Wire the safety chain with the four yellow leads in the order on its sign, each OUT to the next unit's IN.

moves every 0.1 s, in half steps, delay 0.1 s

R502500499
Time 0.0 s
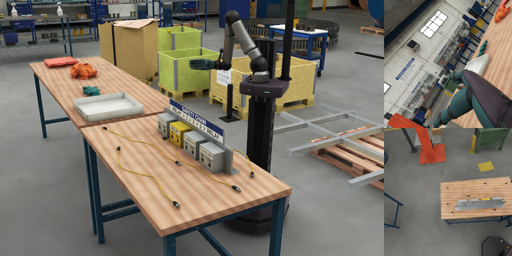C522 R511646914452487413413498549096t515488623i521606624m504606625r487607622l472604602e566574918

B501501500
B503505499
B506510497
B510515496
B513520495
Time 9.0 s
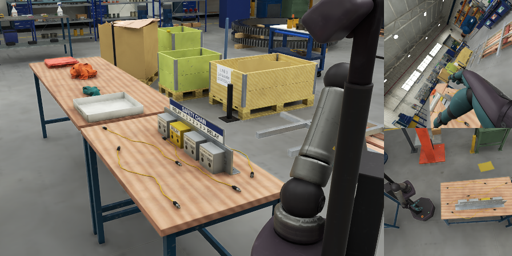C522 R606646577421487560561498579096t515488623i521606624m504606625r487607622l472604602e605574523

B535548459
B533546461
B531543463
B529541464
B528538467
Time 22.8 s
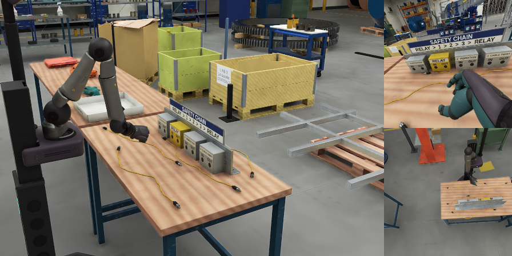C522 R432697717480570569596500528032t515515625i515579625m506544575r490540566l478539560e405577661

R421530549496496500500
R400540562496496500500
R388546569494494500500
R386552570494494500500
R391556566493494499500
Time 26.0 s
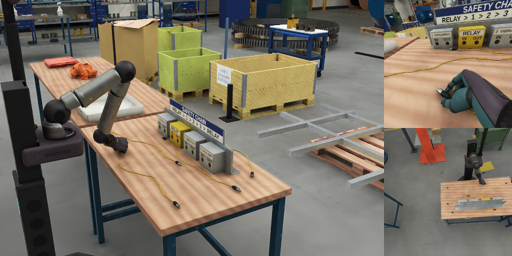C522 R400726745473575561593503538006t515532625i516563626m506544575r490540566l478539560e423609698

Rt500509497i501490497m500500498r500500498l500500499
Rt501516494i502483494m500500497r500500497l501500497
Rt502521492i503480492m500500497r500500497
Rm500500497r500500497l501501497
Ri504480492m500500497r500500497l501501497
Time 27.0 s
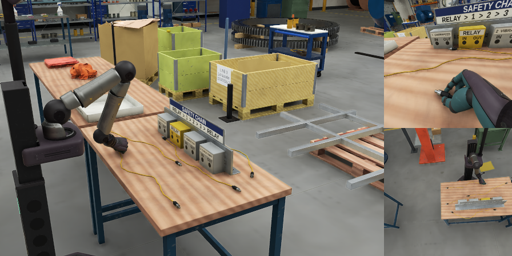C522 R399726746473575560593503538002t515535624i516561626m506544567r491540559l479540553e423609699

R498484496500506500500t502511497i502487496m500500497
R499464498500512500500t502514496i502485495r499501499l500501499
R504438509500522500500t502509497i501491497m500501498r499501499l500501499
R509420520499534498500
R516424539499542498500r500501499
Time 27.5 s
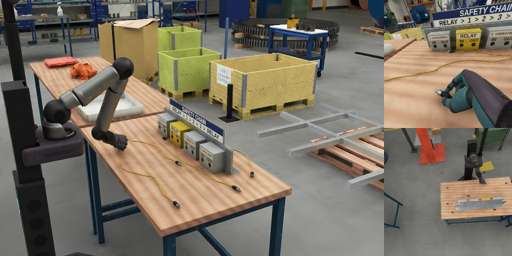C522 R400721746477575562595503531004t515534624i515561626m507545563r490541557l478541551e421605698

R523438555497550499500r500501499
R532460571498552501500
R539474581498554501500
R540486589498556501500r500501500
R541492591497556499500t502511497i502489496
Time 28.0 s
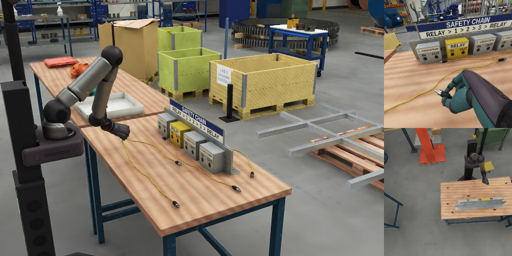C522 R407711758498576565600503500004t515534624i515561626m507545563r490542556l478542551e408592704

R542494593499556498500t502513496i502487495
R542496593497556499500t502511497i502489496
R543496592498556501500t502509498i501491497
R544496594498556501500
R544496594498556501500
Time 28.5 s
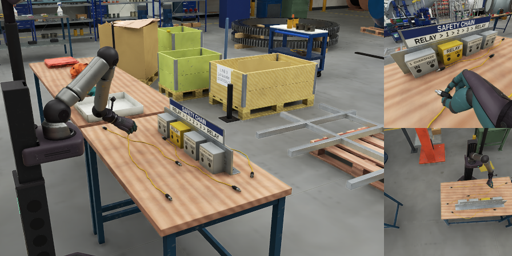C522 R416710776522577560593502464004t515534624i516560625m507545563r490543556l478542551e401595715

R546498593498556501500
R549506590498554501500
R553516584500552500500
R556528572499546498500
R557534558499540498500
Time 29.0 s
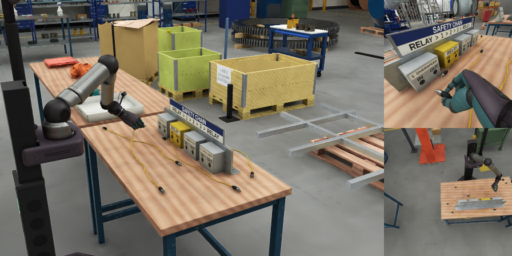C522 R427712794541577548575501434004t515534624i516560625m507545563r490543556l478542551e398607727

R549534540500530500500
R540528527500520500500
R526520515500512500500
R518512507500508500500
R510508504
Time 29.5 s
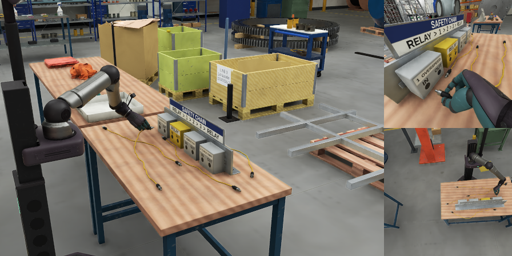C522 R435718801549578540563501422004t515534624i516560625m507545563r490543556l478542551e397621734

R508504503
hold
hold
hold
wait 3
R500498496
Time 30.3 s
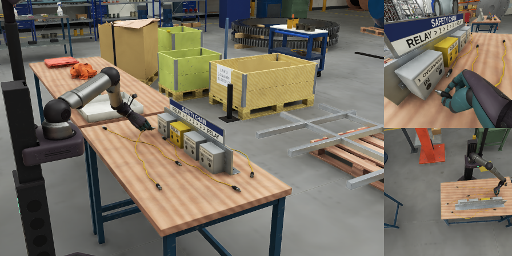C522 R437719802549578539561501421004t515534624i516560625m507545563r490543556l478542551e397624735

hold
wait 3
R510496502
R520496507
R530496509
R534498509
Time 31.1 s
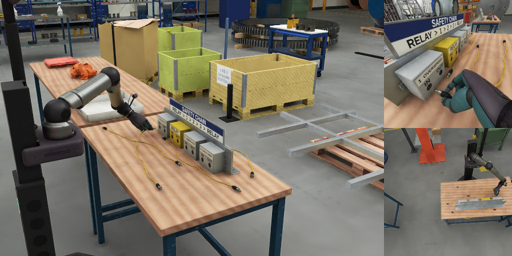C522 R438718802549578539562501421004t515534624i516560625m507545563r490543556l478542551e398624735

R530498509t503510497
R523498508
R513498505
R508498503
R505498502
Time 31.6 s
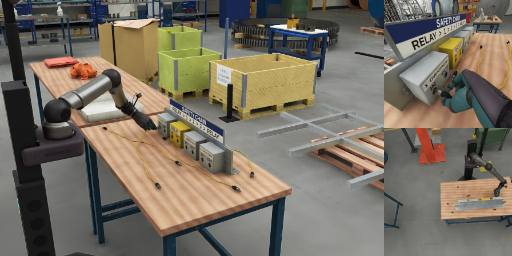C522 R443719804549578539561501421004t515534624i515561625m507545563r490543556l478542551e399626735

R507498501t504511497i502489497
Rt504513496i502487496
Rt504515495i502485495
Rt504517494i503483494
Rt504519493i503481493
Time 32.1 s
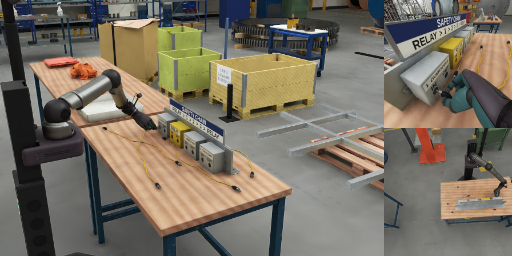C522 R443719804549578539561501421003t515534624i515560625m507545563r490543556l478542551e399627735

Rt505520493
Rt505519493i503480492
hold
hold
R497496497
R488496492
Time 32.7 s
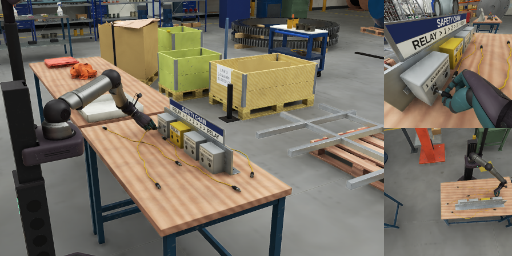C522 R443719804549578539561501421003t514535624i515560625m507545563r490543556l478542551e399627735

R483496490
R479498487
R482498488t503513496i502486495
R485498491t502508498i501491497
R490498491
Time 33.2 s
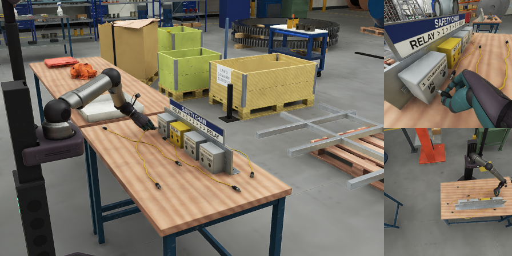C522 R441718803549578539561501421003t516535624i515560625m507545563r490543556l478542551e399625735

hold
hold
R496498495
hold
hold
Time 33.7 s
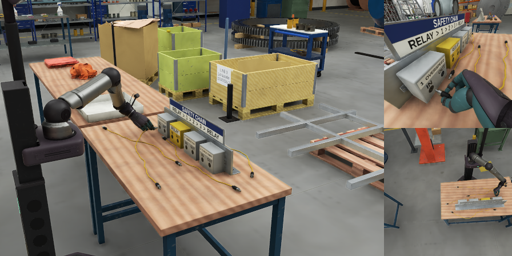C522 R440718802549578539561501421004t516534624i516560625m507545563r490543556l478542551e398625734

hold
hold
R504496500
R509496505
R514496507
R515498509
